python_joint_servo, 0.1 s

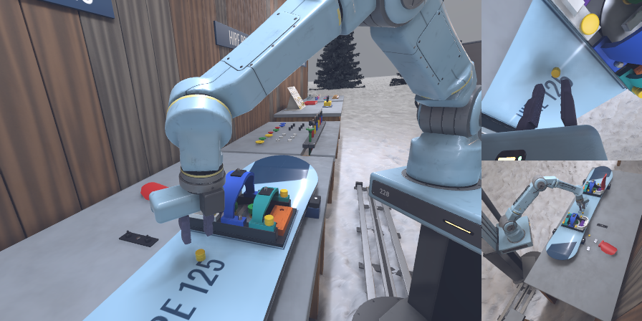R joints -18 53 -17 75 -11 60 -117, 689 64 98, 6 -16 -99, -97 -26 -1, 27. Torso joints 568. Base. Camera 715 425 325, -25 -92 -30, -96 28 -7
arm.servo_j([-0.316, 0.923, -0.302, 1.308, -0.191, 1.054, -2.036])
arm.gripper.move(0.027)
torso.move(0.568)
base.move(0.000, 0.000, 0.000)

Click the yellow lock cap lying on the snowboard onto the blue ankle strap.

arm.servo_j([-0.314, 0.937, -0.296, 1.313, -0.184, 1.029, -2.027])
